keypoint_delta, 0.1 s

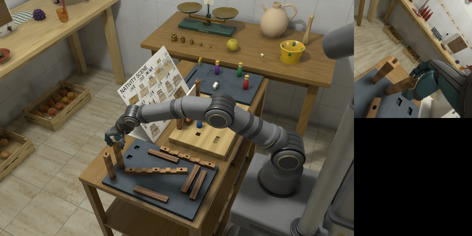R -285 897 846, 0 100 1, -89 0 46, 36, tips 13 15 104, 18 63 105, 3 64 105. Base. Camera 1052, -3 67 74, 100 5 0

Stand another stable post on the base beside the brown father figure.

R500500500492500504508500496t500505500i500495500m500496500 B500500500
